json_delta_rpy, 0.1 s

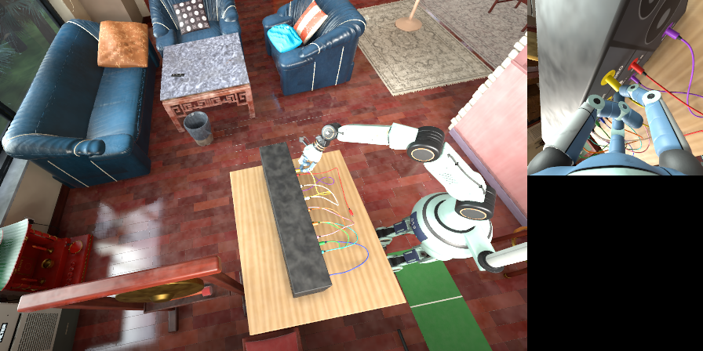R 658 -284 233, 55 17 -82, -82 -7 -57, 22, tips 0 28 102, 5 13 147, -8 12 148. Base. Camera 785 353 1254, 5 -51 -86, -99 6 -9

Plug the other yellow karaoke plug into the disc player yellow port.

{"arm": {"grip": 0.10, "index": {"index_x": 17.7, "index_y": 13.3, "index_z": 9.6}, "middle": {"middle_x": -13.7, "middle_y": 11.8, "middle_z": 9.2}}}
